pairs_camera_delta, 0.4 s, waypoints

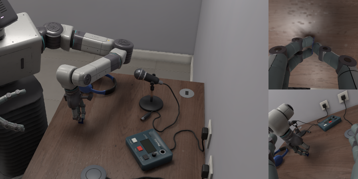R -419 75 1271, 98 -2 19, 11 88 -47, 126, tips 0 -75 146, 12 74 147, -12 74 147. L -242 127 1533, 11 79 60, -15 61 -78, 0, tips 0 6 144, 12 -7 146, -12 -7 146. Camera 1088, 3 -79 -61

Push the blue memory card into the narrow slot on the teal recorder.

R: position x=+0 y=+0 z=+0 | L: position x=+30 y=-42 z=-46 rotation rx=-0.3 ry=-12.9 rz=-8.3 thumb thumb_x=+0 thumb_y=-23 thumb_z=-14 index index_x=+0 index_y=+18 index_z=-9 middle middle_x=+0 middle_y=+18 middle_z=-10
